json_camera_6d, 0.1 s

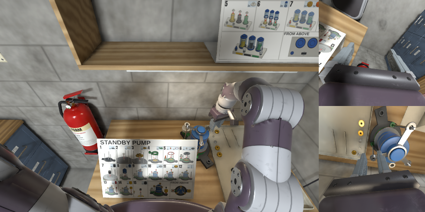R 284 100 717, -1 71 70, -93 25 -26, 30. L -383 344 495, 1 72 69, -96 20 -20, 94. Base. Camera 769, 0 -72 -69
{"right": {"position": [0.284, 0.100, 0.717], "rotation": [0.361, 0.656, -0.663, -0.932, 0.247, -0.264], "gripper": 0.030}, "left": {"position": [-0.383, 0.344, 0.495], "rotation": [0.284, 0.662, -0.694, -0.959, 0.201, -0.201], "gripper": 0.094}, "base": [0.000, 0.000, 0.000]}

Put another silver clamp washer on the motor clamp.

{"right": {"position": [0.300, 0.123, 0.708], "rotation": [0.270, 0.676, -0.685, -0.963, 0.184, -0.198], "gripper": 0.030}, "left": {"position": [-0.383, 0.344, 0.495], "rotation": [0.284, 0.663, -0.693, -0.959, 0.202, -0.200], "gripper": 0.094}, "base": [0.000, 0.000, 0.000]}
